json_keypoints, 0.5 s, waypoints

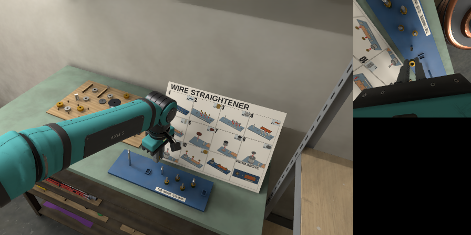R 501 -323 88, 1 0 -100, -80 60 0, 14. Camera -41 -347 763, 74 -4 -67, 1 -100 7
{"arm": {"points": [500.0, -323.0, 208.1, 514.4, -332.8, 88.1, 487.1, -312.3, 88.1]}}

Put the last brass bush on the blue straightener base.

{"arm": {"points": [481.7, -343.0, 194.7, 493.0, -351.3, 74.7, 470.4, -334.4, 74.7]}}
